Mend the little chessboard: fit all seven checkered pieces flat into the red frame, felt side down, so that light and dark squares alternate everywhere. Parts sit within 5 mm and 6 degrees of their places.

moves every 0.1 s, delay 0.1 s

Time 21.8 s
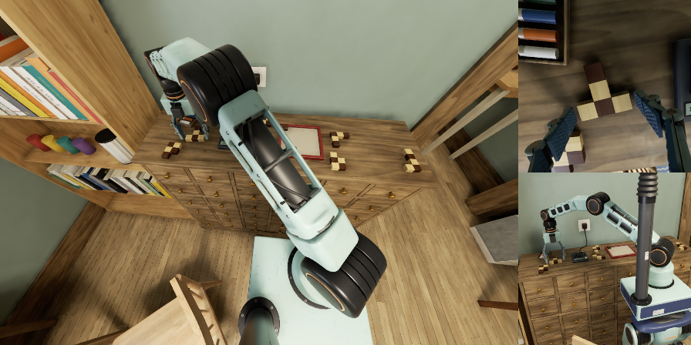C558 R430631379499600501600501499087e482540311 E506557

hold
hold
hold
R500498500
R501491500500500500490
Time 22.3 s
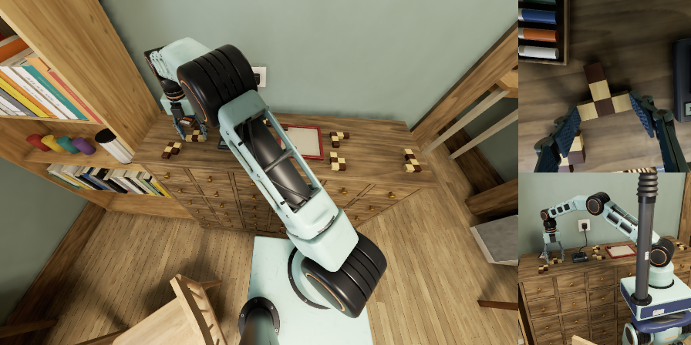C558 R430631379499600501600501499076e482540311 E506557

R504483499500501500500
R520475497500504500500
R538472495500508500500
R553474494499517500500
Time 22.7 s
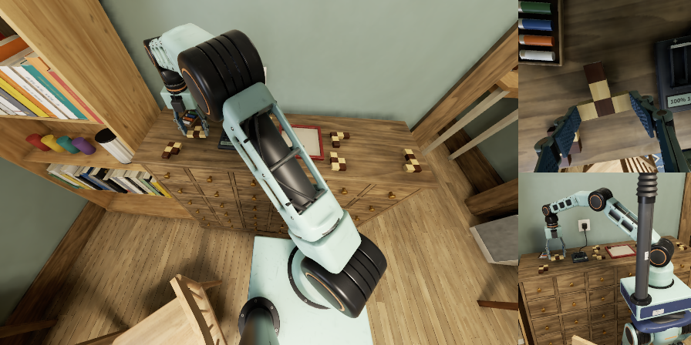C558 R436623378499600501600501495076e485535309 E506557

R559481492499526500500
R563488492499531500500
R563491491499533500500
R564494492499534499500
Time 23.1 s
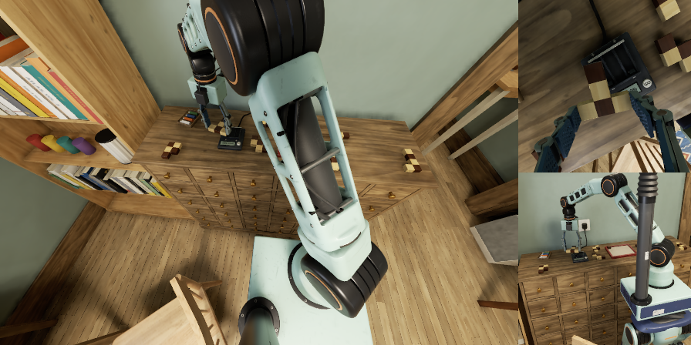C558 R461615375498600501590502457076e498519300 E506557

R563496492499534499500
R562499492499533499500
R564501491499534499500e516488486
R564503492499534499500
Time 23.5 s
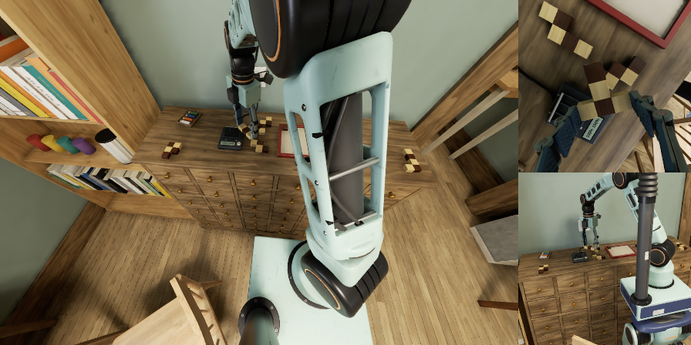C558 R489614371498600501557502418076e508511293 E506557

R563505492499533499500
R559509493500532499500
R553513493500531499500
R537514495500525499500
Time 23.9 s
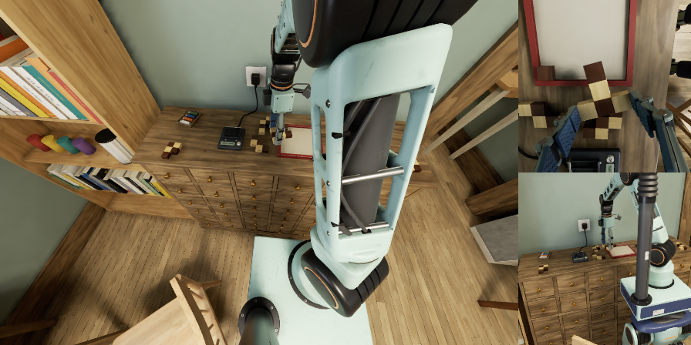C558 R515617368498600501510501401076e515507289 E506557

R521513497499517499500
R508508499499508499500
hold
hold
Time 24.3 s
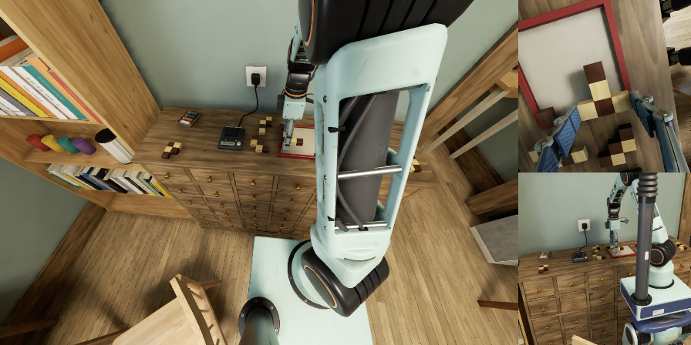C558 R524622366499600500488500401076e516508291 E506557

hold
R499501500
R498503501501499500500
R498505501
R498505501
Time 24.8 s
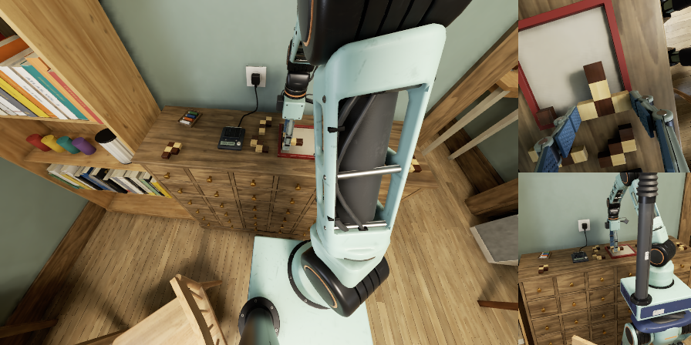C558 R523622367499600500489500401076e516508291 E506557

R498505501
R499505501
R500506500
R501506500
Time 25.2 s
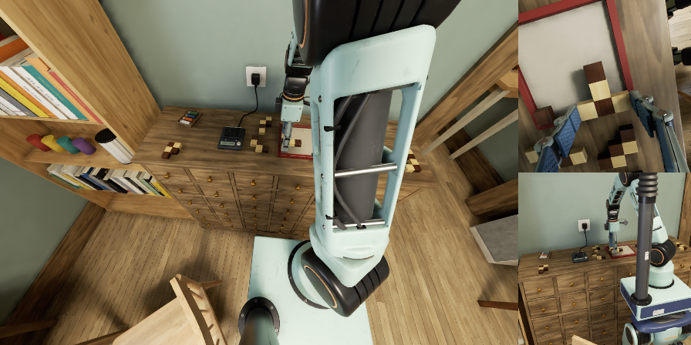C558 R523625367499600501490501401076e515508292 E506557

R500505500
R500504500
R500505500
R500505500
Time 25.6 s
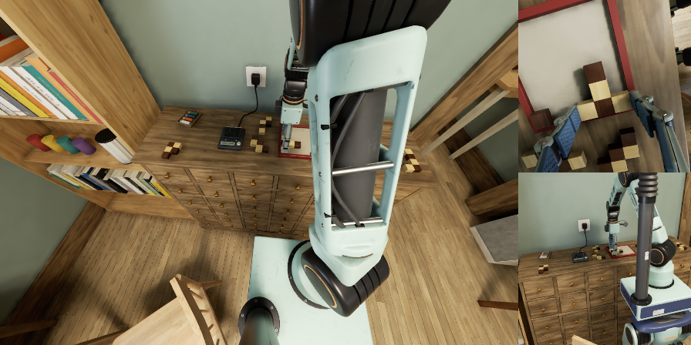C558 R523627367499600501490501401076e515509293 E506557

R500504500
hold
hold
R500500500500500499515
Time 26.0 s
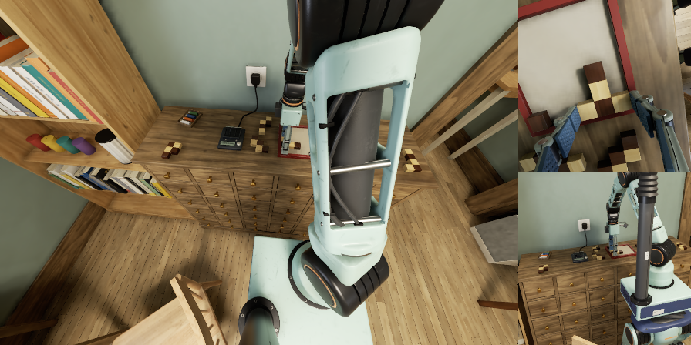C558 R523629367499600501489501401076e515510294 E506557

hold
R500500500500500500500
hold
R500499500
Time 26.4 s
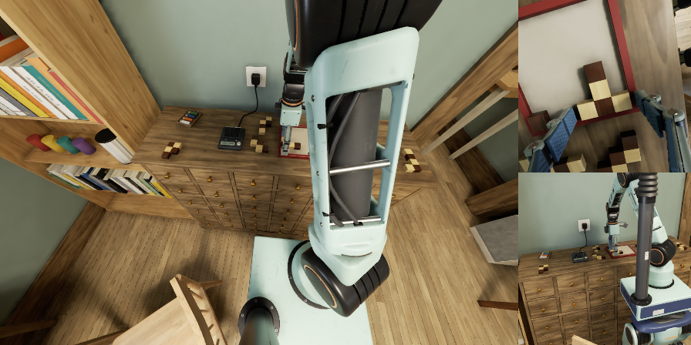C558 R523629367500600501490501401091e514510294 E506557

R499494500
R499486502
R495478515
R489472532
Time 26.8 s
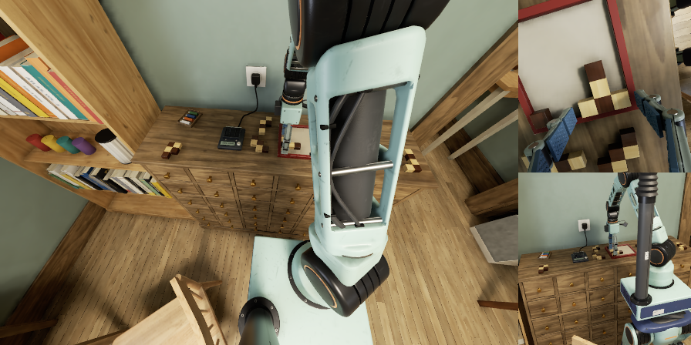C558 R523626367500600501489501401091e515509293 E506557

R483479547
R479489557
R478502559500499500500
R479511556
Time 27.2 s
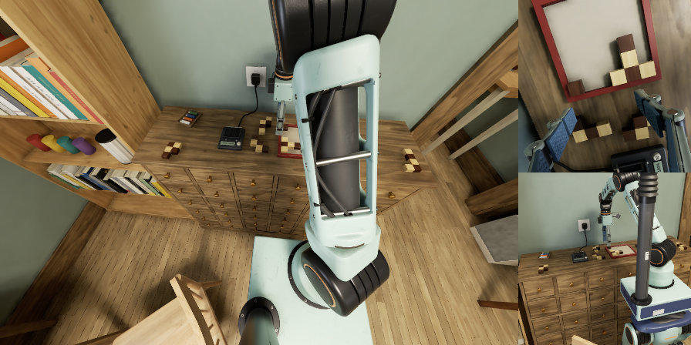C558 R516616386500600500489500401091e511516303 E506557

R485516540
R492517522501500501500
R496512510
hold
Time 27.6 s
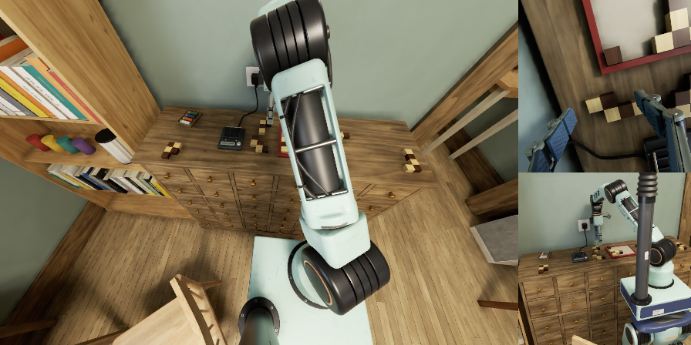C558 R510622403500600499490499400091e508530318 E506557

hold
hold
R500504500501499500474
R500508501
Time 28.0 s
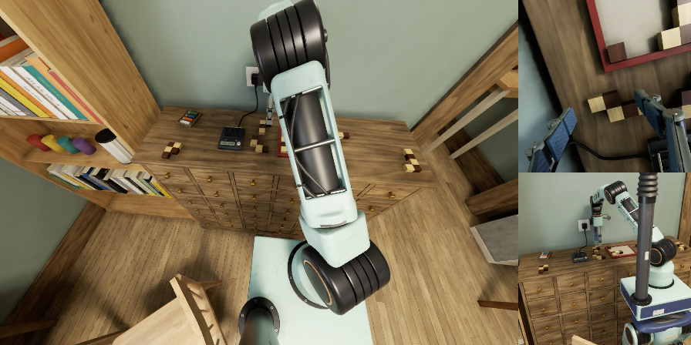C558 R509623404499600500490500400091e508530319 E506557

R500509501500500500500
R500510501
R500511500
R500512500
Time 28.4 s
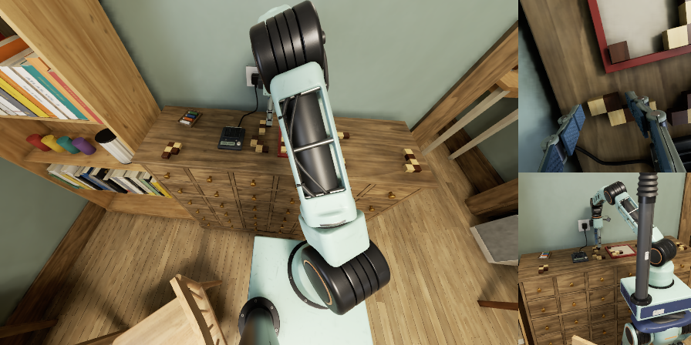C558 R509627404499600501491501400065e508531320 E506557

R500508500
hold
hold
hold
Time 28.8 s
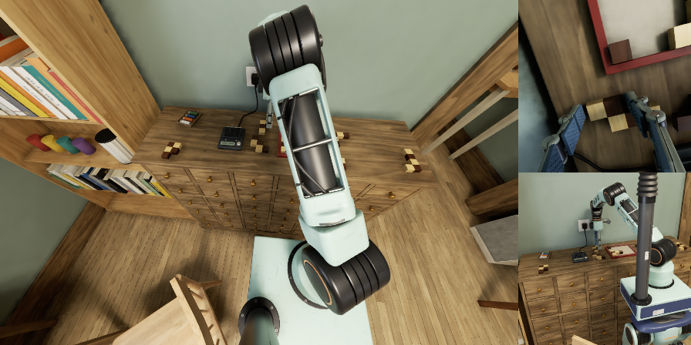C558 R509630404499600501491501400065e507532321 E506557

R500499500500500500478
hold
R500500500
hold
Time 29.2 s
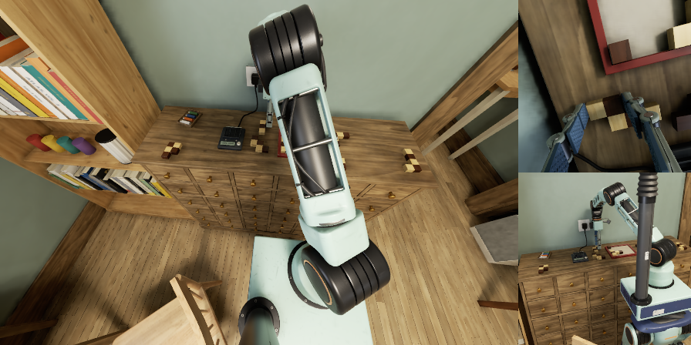C558 R509630404499600501491501400051e507532321 E506557

hold
hold
R500499500
R500496500500500500490
R501490499500498500500
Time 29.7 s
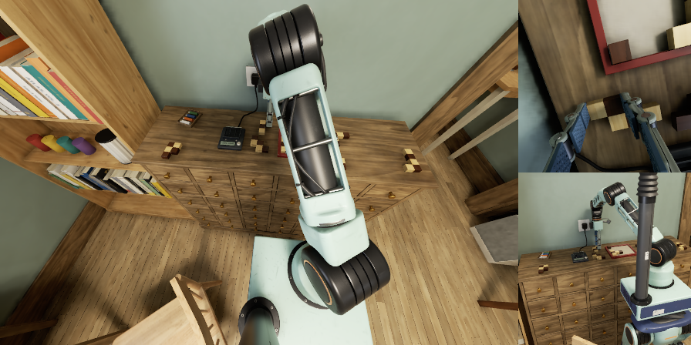C558 R509630404499600501491501400050e507532320 E506557

R504484497500494500500
R509482494499484500500
R514485490499472500500
R517489487500462500500e513484489
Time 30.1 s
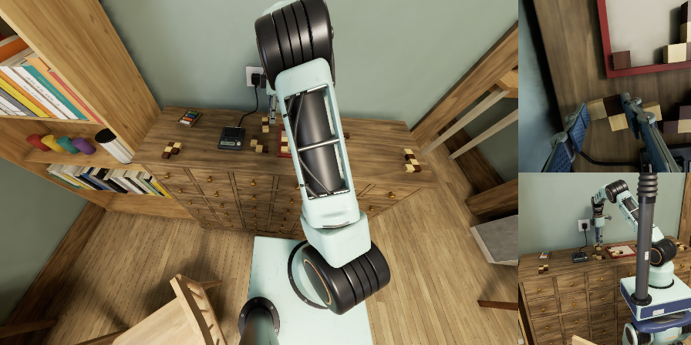C558 R512623402499600501508501400050e509529318 E506557

R518491486500458500500
R518493485499457500500
R520495485499456500500
R520496485499456501500
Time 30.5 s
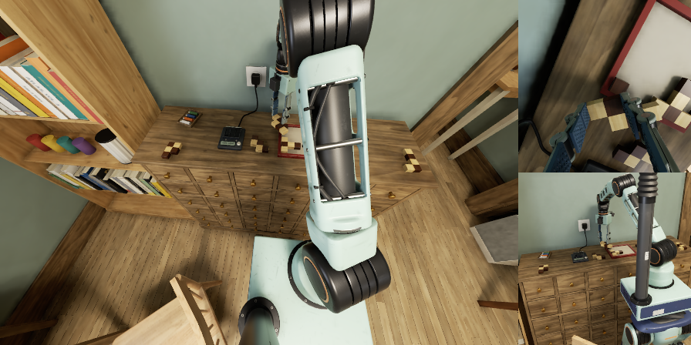C558 R520620396499600500565501424050e516522313 E506557

R520496485499457501500
R520498485500457500500
R520498485500456500500
R519499485500457500500
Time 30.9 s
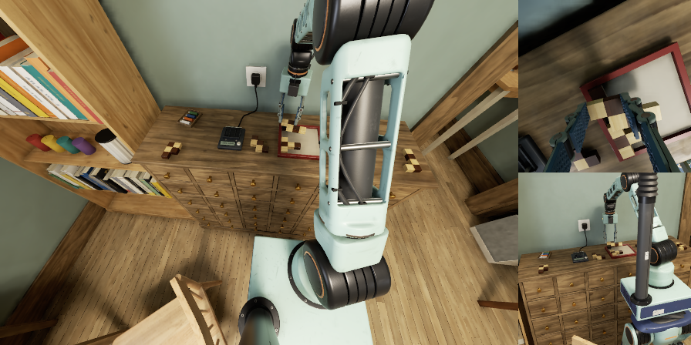C558 R528619389499600500598501480050e524517309 E506557

R520500486500457500500
R520500485500457500500
R519500485499457500500
R519502485500456500500
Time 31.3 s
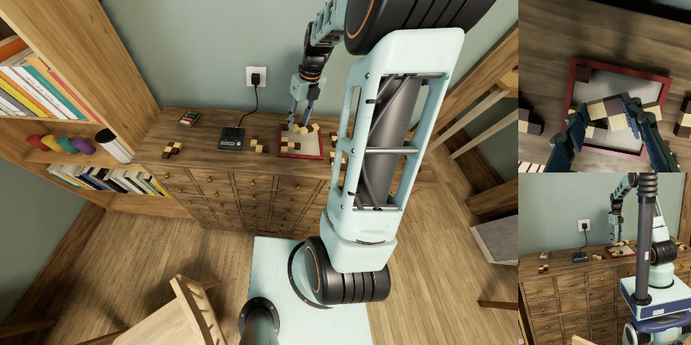C558 R537619383499600500590501544050e532513304 E506557

R520503486500456500500
R519504485500456500500
R518505487500458500500
R514506489500463500500
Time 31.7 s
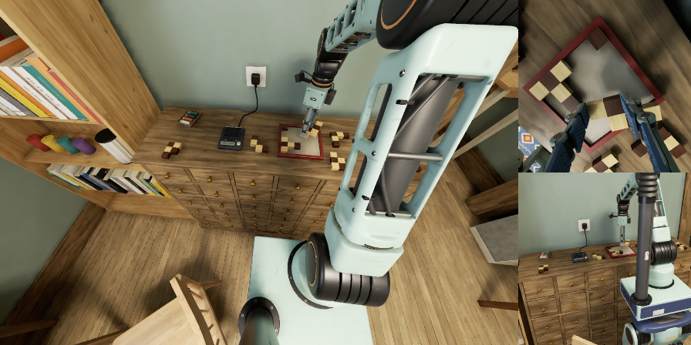C558 R545620377499600500544500590050e538510299 E506557

R508506493500473500500
R504504497500484500500
R501502499500493500500
hold
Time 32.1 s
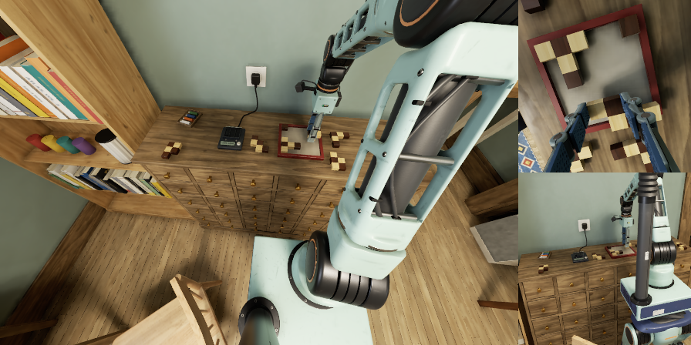C558 R549622374499600500511500599050e542510298 E506557

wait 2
R500501501
R500502501
R500504501
R500505500
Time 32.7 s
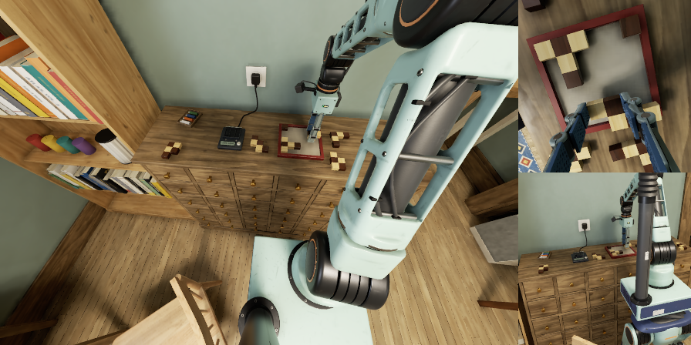C558 R549623374499600500511500599050e542510298 E506557

R500505500
R500505500
R500506500
R500506500
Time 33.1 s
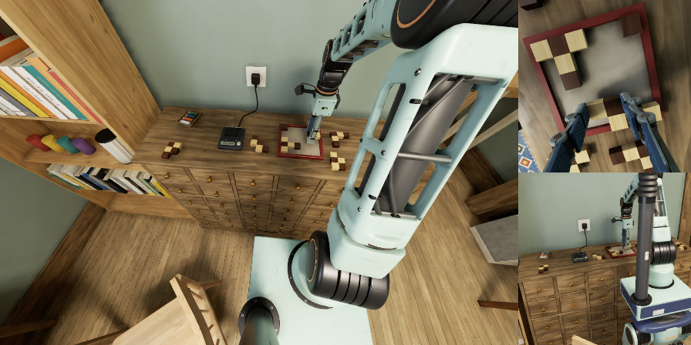C558 R549625374499600500511500599050e542510299 E506557

R500505500
R500505500
R500504500
hold
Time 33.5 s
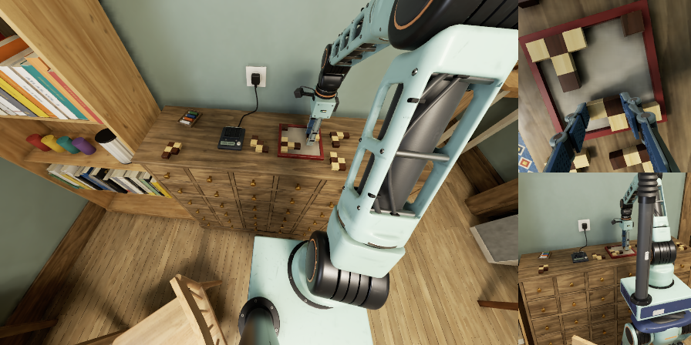C558 R549628374499600500511500599050e542511300 E506557

hold
hold
R500500500500500500515
Re496500500
hold
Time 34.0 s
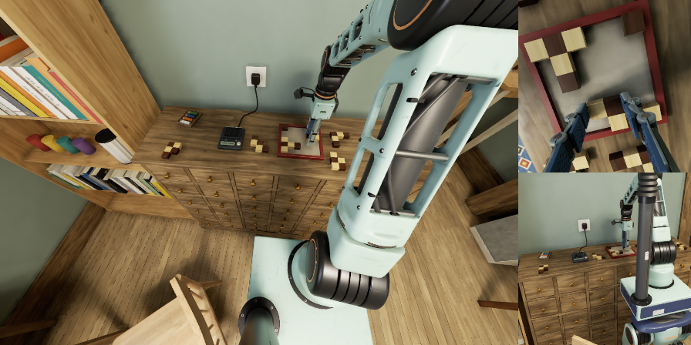C558 R549628374499600500511500599052e542511300 E506557

hold
hold
hold
R501496500
R501488500
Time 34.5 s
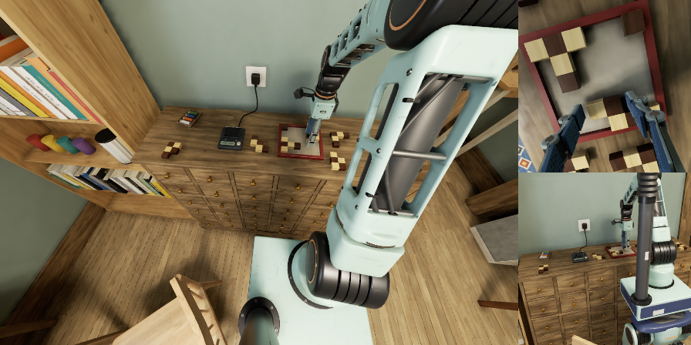C558 R549628374499600500511500599065e541511301 E506557

R512482497500501500500
R529480491500504500500
R545483487500510500500
R553487484500517500500
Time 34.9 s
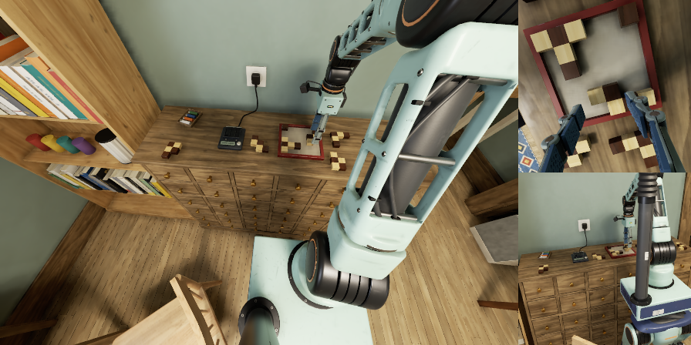C558 R555621373499600500513500599065e543509297 E506557

R556491484500522500500
R555493484499525500500
R556496483499526500500
R556498484500526500500
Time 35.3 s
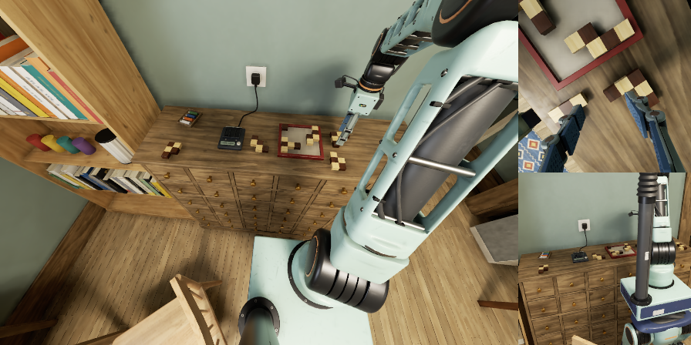C558 R578617366499600500543500590065e548508293 E506557

R556499483500526499500
R556500483499526499500
R556501484499527499500
R556502484500526500500
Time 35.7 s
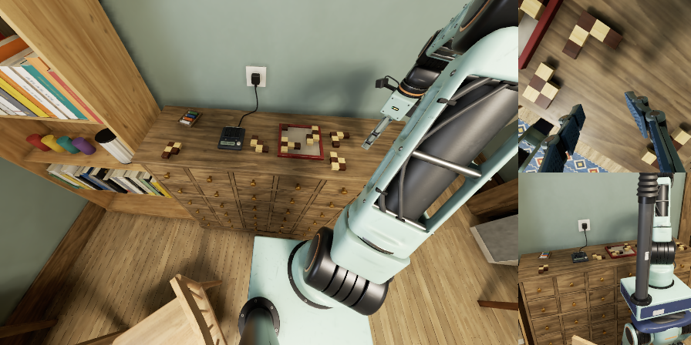C558 R603616358499600500575501566065e556510294 E506557

R557504483500526499500
R555506483500526499500
R554508484500526499500
R552511485500526499500
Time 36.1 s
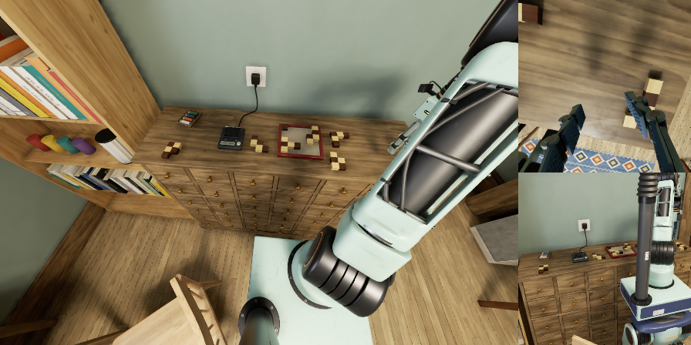C558 R627618351499600500595501532065e566516298 E506557

R540512489500522499500
R526512493500516499500
R512509497500509499500
R504504499500504499500
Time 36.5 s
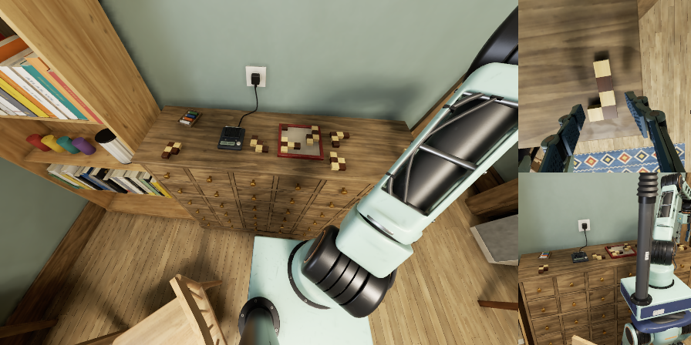C558 R645623346499600500600501500065e575524302 E506557

R501501499
hold
hold
R499503503500501500474
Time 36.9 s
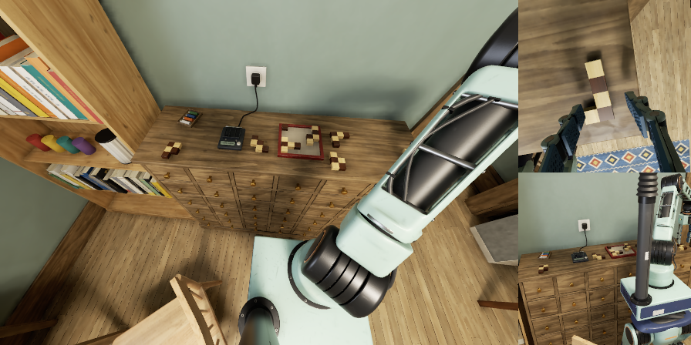C558 R646624346499600500600501496065e576524302 E506557

R498507505500502500500
R498509505500502500500
R498509504500502500500
R499510503
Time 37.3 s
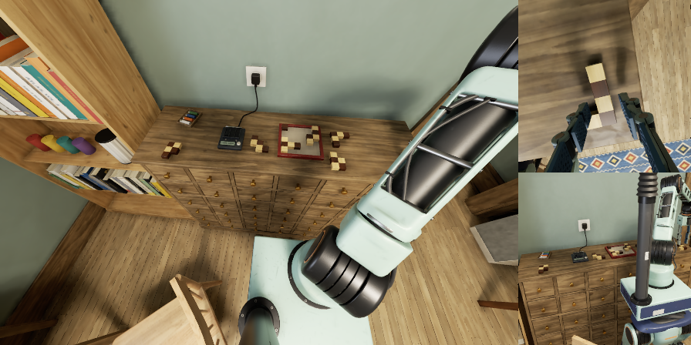C558 R646626347499600500600501494040e576525303 E506557

R500511501
R500508500
hold
hold
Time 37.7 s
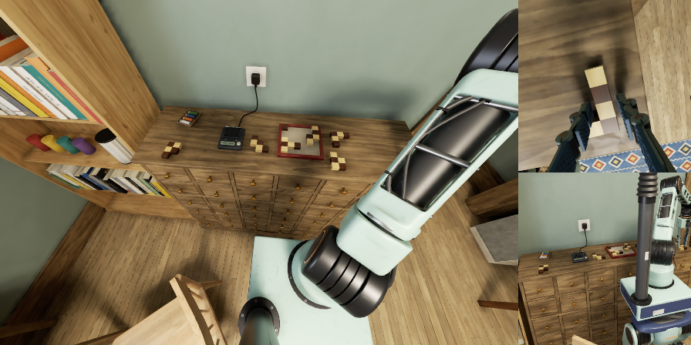C558 R645630348499600500600501493039e577527304 E506557

hold
R500499500500500500478
hold
hold
hold
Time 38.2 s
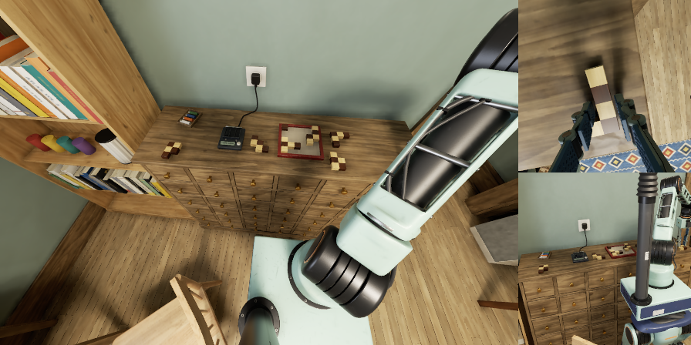C558 R645630348499600500600501493028e577527304 E506557

hold
hold
R500496500
R498489501500500500490
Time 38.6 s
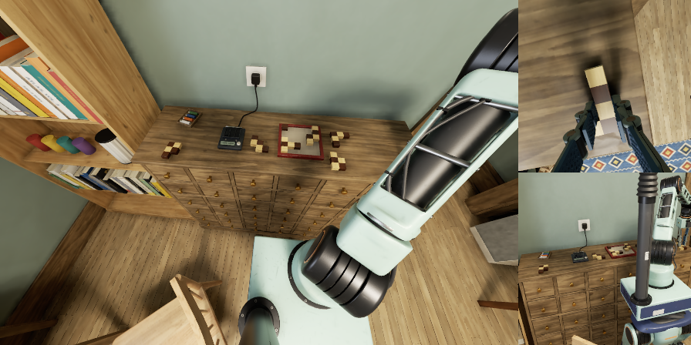C558 R645630348499600500600501493024e577527304 E506557

R487482506500499500500e487490500
R468480514500496500500e476484500
R453484520500490500500
R446488523500483500500
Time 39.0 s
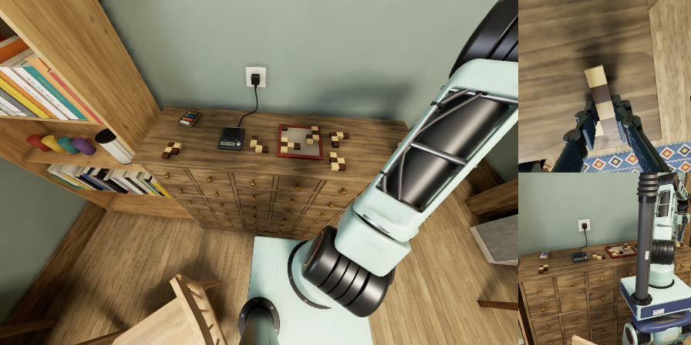C558 R636623352500600501600500498024e571523304 E506557

R443491524500477500500
R442494525499474500500
R441496525499473501500
R441497525500473501500
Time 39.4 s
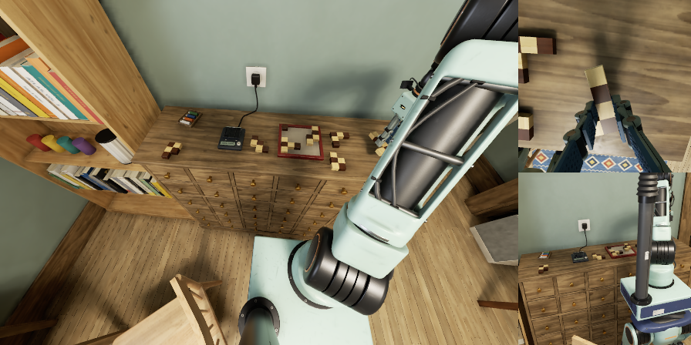C558 R611620362500600500595500532024e559516302 E506557

R442497524500473501500
R442498525500473501500
R443500525500473500500
R443501524500473500500
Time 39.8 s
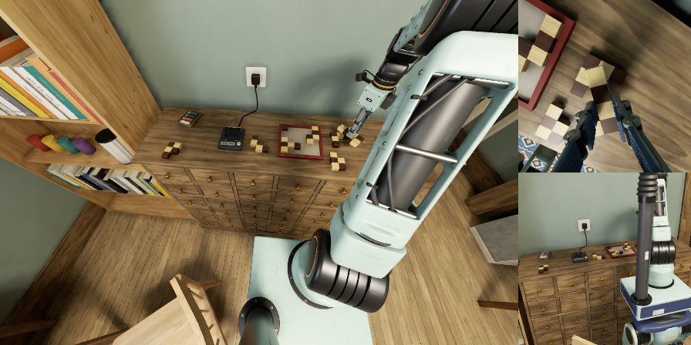C558 R586619373500600500574500567024e551513301 E506557

R441501525500473501500
R443502525500474501500
R444504525500474500500
R446505523500474500500
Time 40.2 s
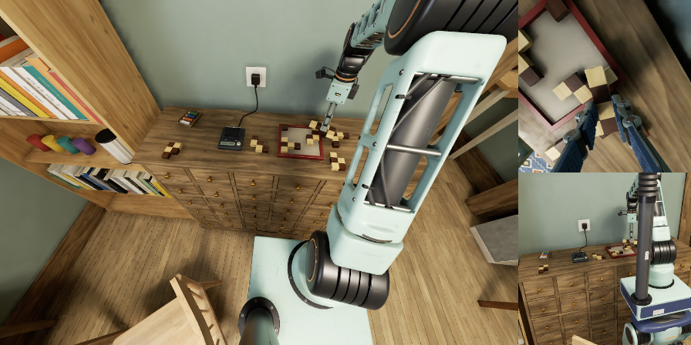C558 R561619384500600500541500591024e545514305 E506557

R456507519501477501500
R472507512501484501500
R486506506501491501500
R494502503500496500500
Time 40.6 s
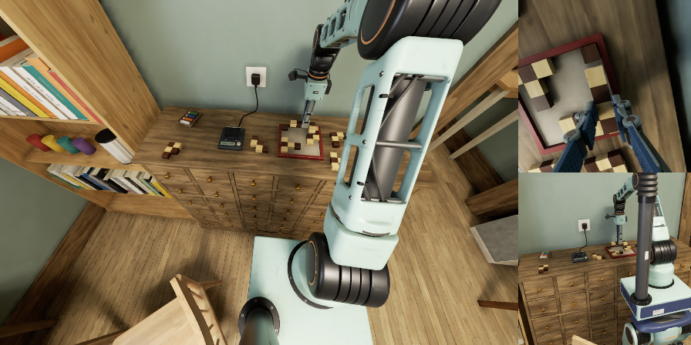C558 R544622391500600500513500599024e540517310 E506557

R499500500500499500500
hold
R501500500
hold
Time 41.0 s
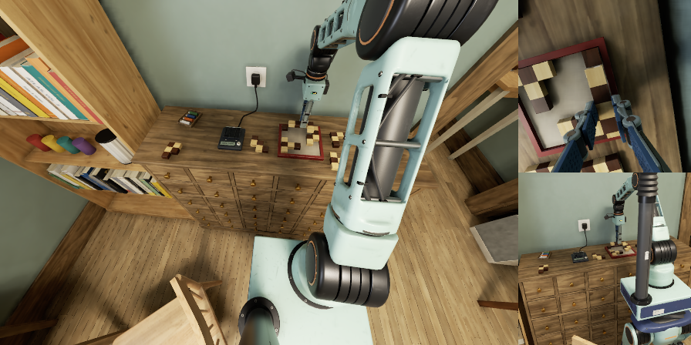C558 R543622391500600500511500599024e540518311 E506557

hold
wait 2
R500501500
R500503500500500501500
R500505499
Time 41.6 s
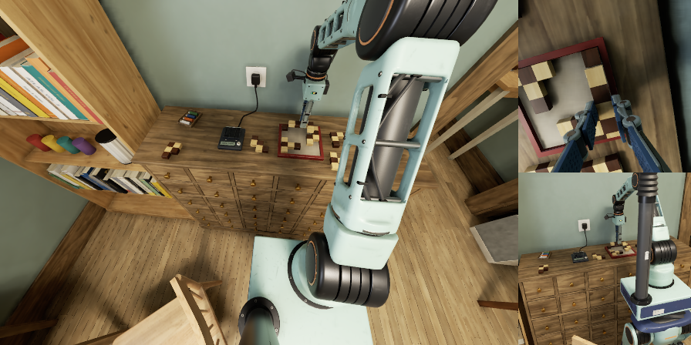C558 R543623391500600500511500599024e540518311 E506557

R500506499
R499506500501500500500e496501501
R500505500
R500504500
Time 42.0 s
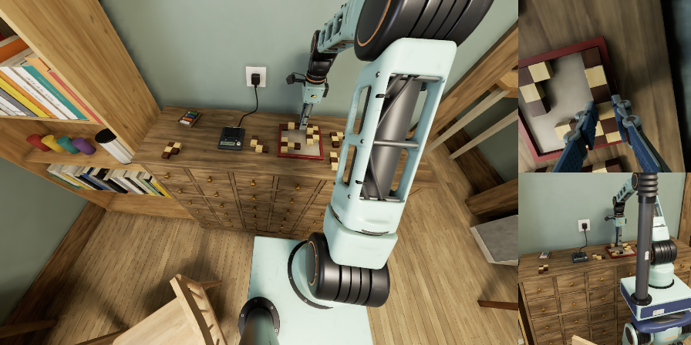C558 R543625391499600501511499599024e540518311 E506557

R500505500
R500506500
R500505500
R500504500
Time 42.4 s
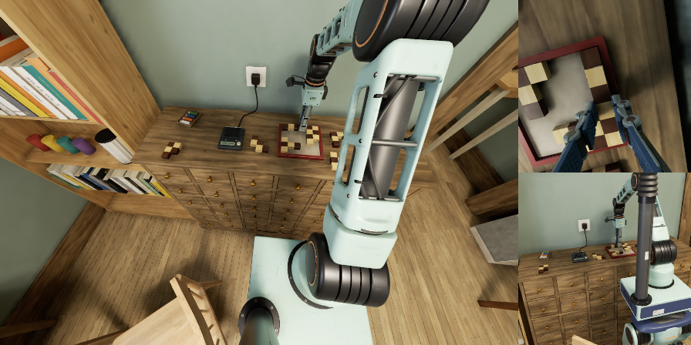C558 R543627391499600501511499599024e540519312 E506557

hold
R500501500
hold
hold
R500501500500500501540
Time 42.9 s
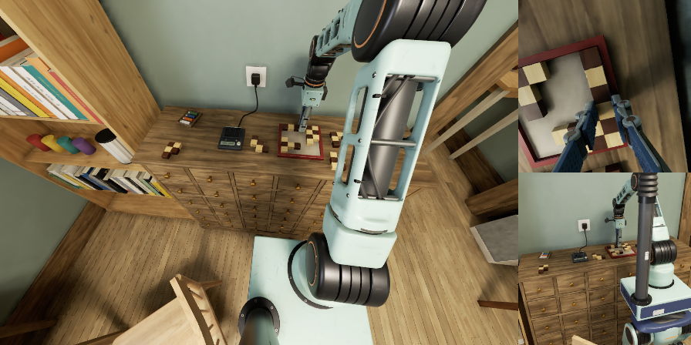C558 R543628391499600501511499599024e540519312 E506557

hold
R500500500500500500500
hold
hold
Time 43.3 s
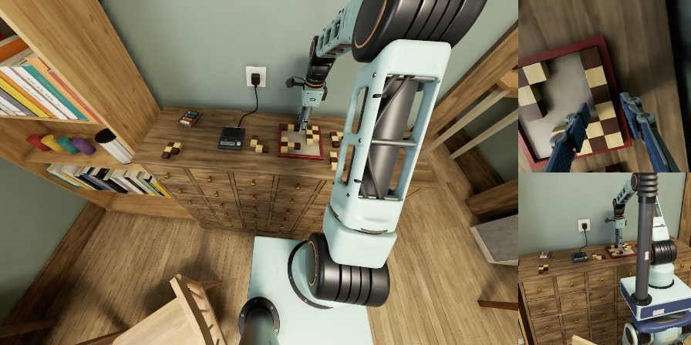C558 R543628391499600501511500599057e540519312 E506557

hold
R500496500
R500489500
R506482492
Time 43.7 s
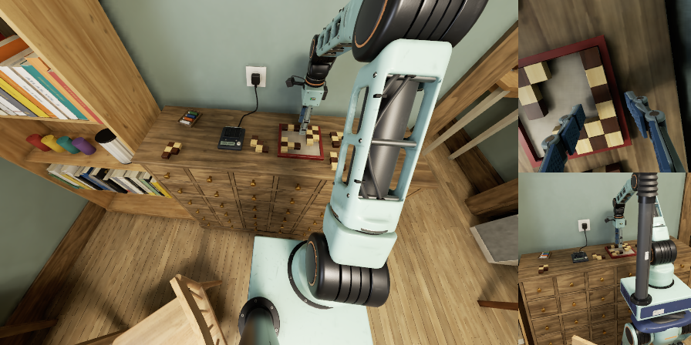C558 R543627391499600501511500599065e540519312 E506557

R515477479
R524478466
R529484458
R532491455
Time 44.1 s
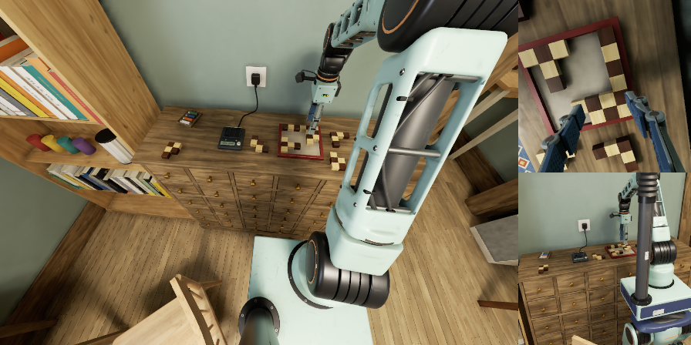C558 R551618381499600501511499599065e541512303 E506557

R532496455
R532499454
R532502454
R530507456
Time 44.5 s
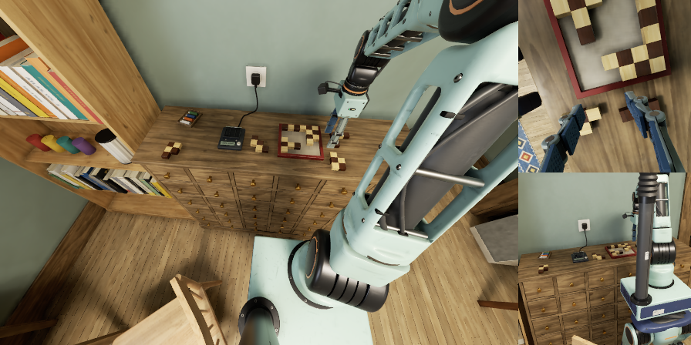C558 R565617361499600502511498599065e544505288 E506557

R529512459
R523514467
R514513480
R506510491
